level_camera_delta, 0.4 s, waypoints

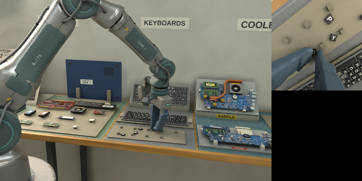R 85 408 906, -6 99 11, -48 -12 87, 12. Base. Camera 427, 1 27 96, 100 -2 0

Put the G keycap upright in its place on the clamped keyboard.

R507500472500490500500 B500500500
